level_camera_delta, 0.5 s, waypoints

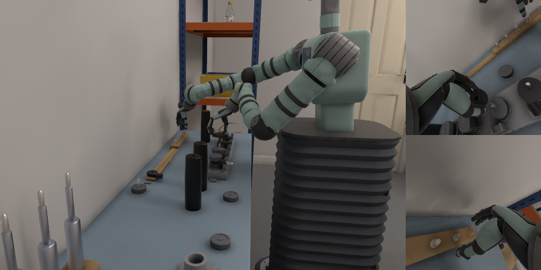R -103 370 1615, 0 100 0, -53 0 85, 62, tips 12 2 105, 18 77 106, 3 76 105. L 68 332 1306, 0 100 0, 100 0 6, 33, tips 13 -15 105, 19 -60 105, 3 -61 105. Base. Camera 451, 0 25 97, 100 -1 0

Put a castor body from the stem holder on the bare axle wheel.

R500500500500500500499t500499500i500500500m500501500 L508530506500494500485t501479495i499514496m501508498
